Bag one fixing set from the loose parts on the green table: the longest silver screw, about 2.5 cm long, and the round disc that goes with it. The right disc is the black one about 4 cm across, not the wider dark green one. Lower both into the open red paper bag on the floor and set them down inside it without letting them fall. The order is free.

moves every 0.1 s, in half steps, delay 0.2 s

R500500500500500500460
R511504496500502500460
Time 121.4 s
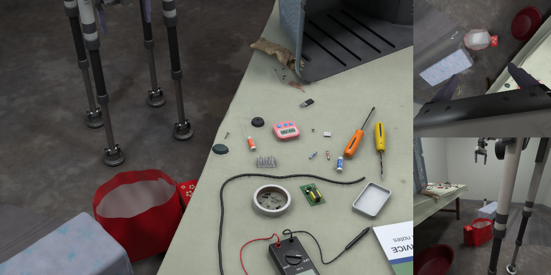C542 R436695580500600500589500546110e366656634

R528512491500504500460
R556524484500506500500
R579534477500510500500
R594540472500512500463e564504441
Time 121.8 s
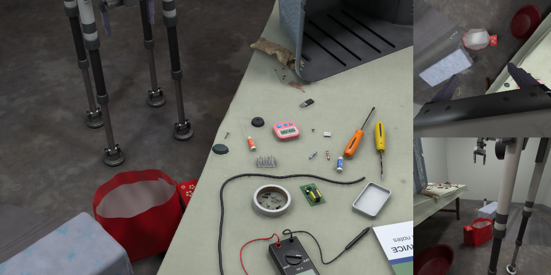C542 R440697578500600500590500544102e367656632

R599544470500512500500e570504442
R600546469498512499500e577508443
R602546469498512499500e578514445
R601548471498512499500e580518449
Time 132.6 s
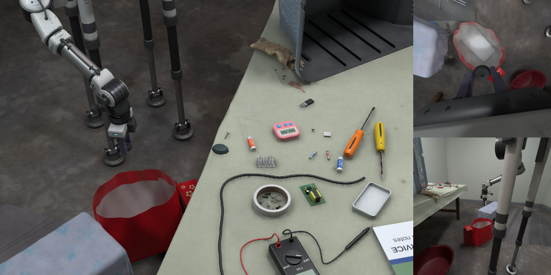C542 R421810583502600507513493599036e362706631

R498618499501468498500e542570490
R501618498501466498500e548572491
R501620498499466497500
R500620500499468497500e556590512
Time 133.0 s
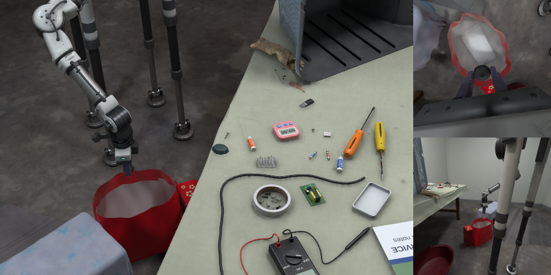C542 R421835583501600507489493599036e370720629

R500620500499476497500e563592516
R500618500501482498500
R502610496
R501596498
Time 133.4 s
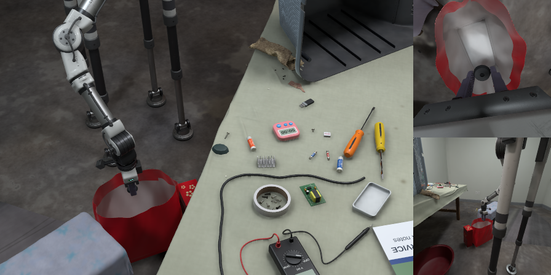C542 R421860583501600508467493594036e381737630

R501570498
R501544498
R501520498497500501500
hold
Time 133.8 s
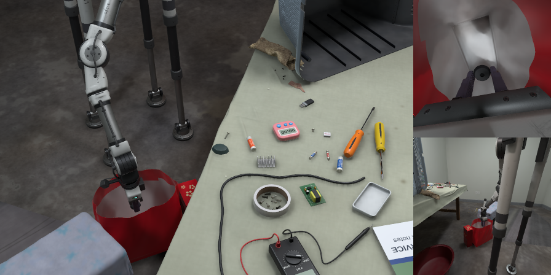C542 R421879583501600509463492593036e398751632

R501500498
hold
hold
R500502500
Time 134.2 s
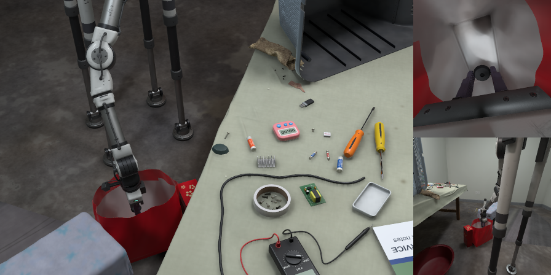C542 R421882583501600508463493593036e402753632

R500510500e499508497
R500522500e498520499
R500534500e496534500
R500544500e502544501
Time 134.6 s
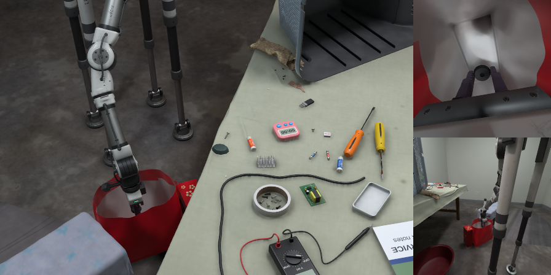C542 R421883583501600508463493593036e402753632

R500554500e513552501
R500558500e517554501
R500554500e513552501
R500544500e498544499
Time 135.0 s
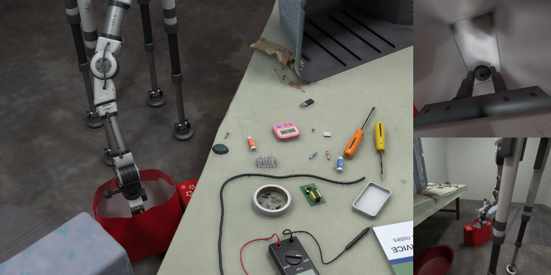C542 R421893583501600508463493593036e403762632

R500542500e496542500
R498544499e498544499
R500546500e502546501
R501542498e498542499
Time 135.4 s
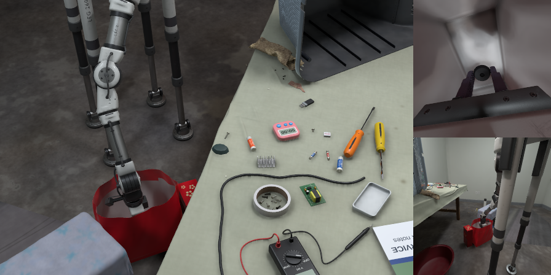C542 R421903583501600508463493593036e404772632

R500542500e498542499
R500544500e500544500
R500544500e500544500
R500542500e497544501
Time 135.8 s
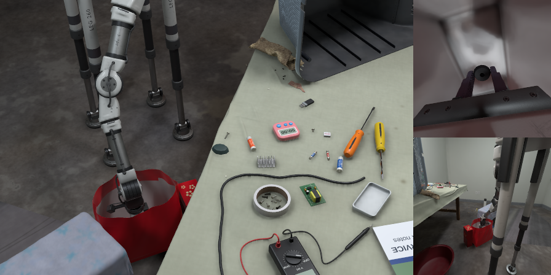C542 R421912583501600508463493593036e404781632

R500542500e498544499
R500544500e498542499
R500544500e498544499
R500542500e497544501
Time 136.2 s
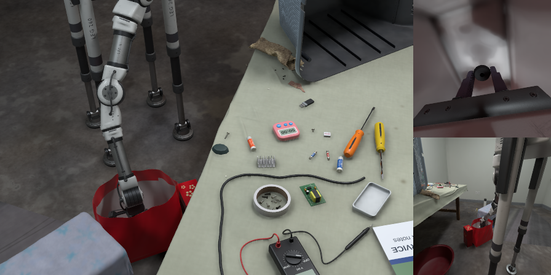C542 R421920583501600508463493593036e404790632

R500538500e491540500
R500528500e481530498
R498514499e486516498
Re494506499
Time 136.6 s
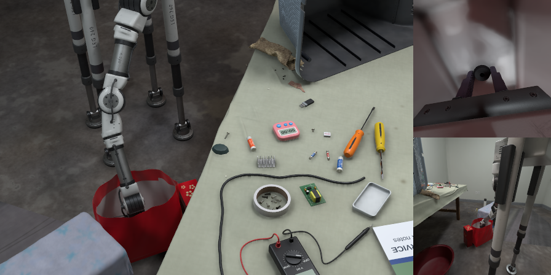C542 R421929583501600508464493593036e404798632

hold
hold
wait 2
R500504500
R500508500
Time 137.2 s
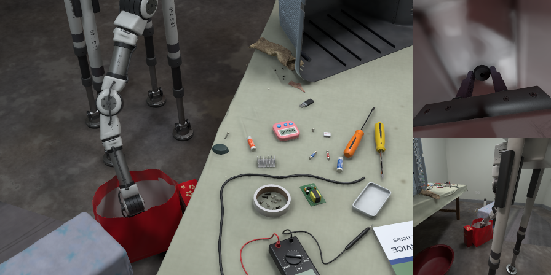C542 R421930583501600508463493593036e401800632

R502510501
R500512500
R500512500
R500510500
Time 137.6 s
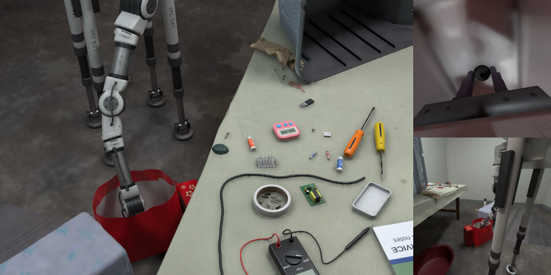C542 R421931583501600508463493593036e403801632

R500500500
hold
hold
hold
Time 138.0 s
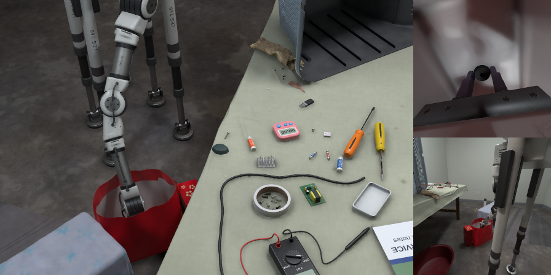C542 R421931583501600507463493593036e404802632

hold
hold
hold
R500498500501500498511
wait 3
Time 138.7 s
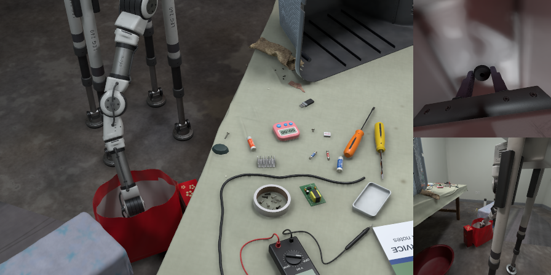C542 R421931583501600508463493593036e404802632

hold
hold
hold
hold
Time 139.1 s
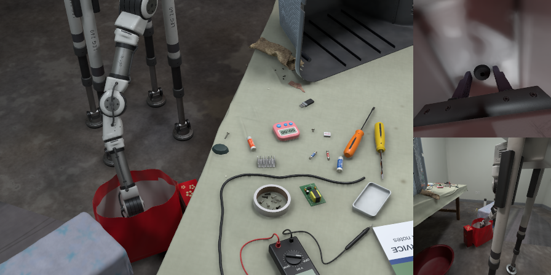C542 R421931583501600508463493593047e404802632

R500474500
R500444500499500502486
R496412500
R498394504e402426493
R497382503e409420492
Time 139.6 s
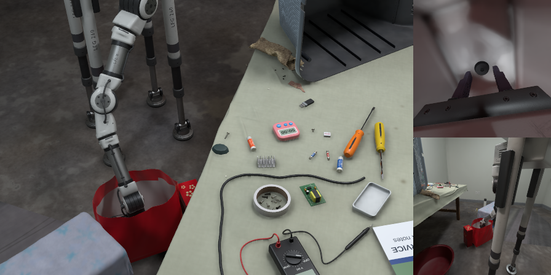C542 R421924583501600507463494593047e397798632

R499380502e424420494
R501380503503500499500e433424498
R502380501e444426498
R500380500e449426501
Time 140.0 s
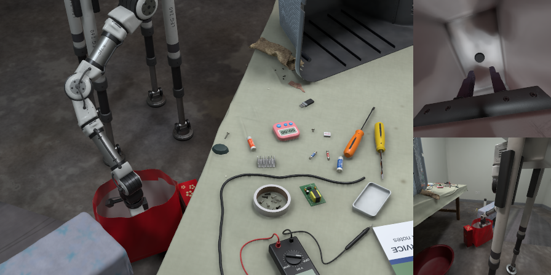C542 R421900583501600507464494593033e379783631

R500380500e455426502
R500380500
R503380499502498501500
R503378499500494500500
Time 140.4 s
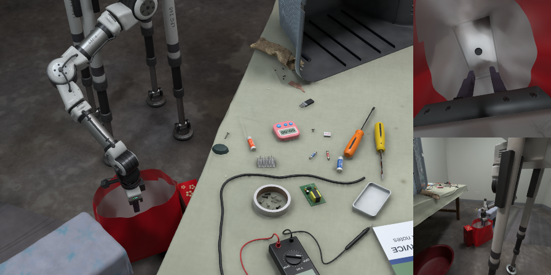C542 R421876583501600507464494593033e367768631

R501378498501488498500e473424505
R500380500501484498500e478424505
R502380501501484498500e481424507
R502380501499484497500e484428510
